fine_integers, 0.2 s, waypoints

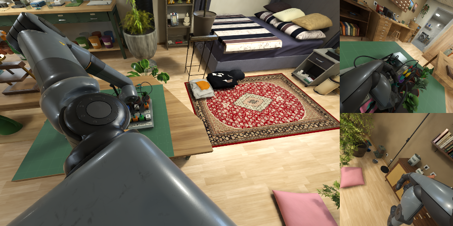R 391 -339 298, -1 0 -100, -20 -98 0, 28, tips 17 16 108, 27 77 109, 6 44 75, -13 40 67. L 144 643 86, -14 87 -48, 93 28 24, 0, tips 14 -37 107, 25 -56 110, 6 -45 63, -14 -43 57. Base. Head 43 54. Camera 103 49 622, 42 40 -81, 68 -73 0
39099,-33862,29793,31255,-3169,-153,2763,1741,1628,10791,2673,7681,10873,560,4400,7477,-1309,4006,6668,14354,64255,8570,-11994,-18909,-9941,0,1365,-3690,10671,2469,-5566,10985,560,-4501,6318,-1361,-4347,5667,0,0,0,7518,9507

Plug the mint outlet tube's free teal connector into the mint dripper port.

39102,-33827,29808,31252,-3169,-153,2788,1749,1629,10816,2637,7680,10837,560,4392,7456,-1337,3957,6680,14441,64474,8269,-11965,-18842,-10004,0,2037,-5251,9797,2372,-3900,9799,560,-4501,6381,-1363,-4343,5673,2,0,2,7514,9506
